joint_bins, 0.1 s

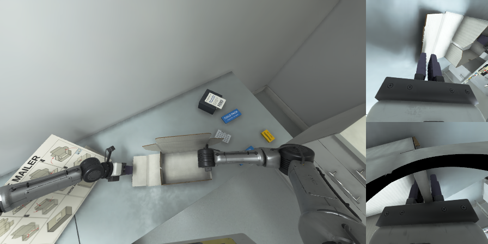R joints 40 36 -92 115 39 -93 85, 298 -150 29, 0 -21 -98, -1 -98 21, 19. L joints 58 69 -110 118 79 -29 42, 299 260 75, -1 -53 -85, -1 -85 53, 9. Torso joints 443. Base. Head -6 66. Camera 219 -6 789, 40 -4 -91, -11 -99 0

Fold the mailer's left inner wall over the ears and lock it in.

128 128 128 128 128 128 128 32 118 125 133 117 160 134 92 25 128 128 128 128 128 128
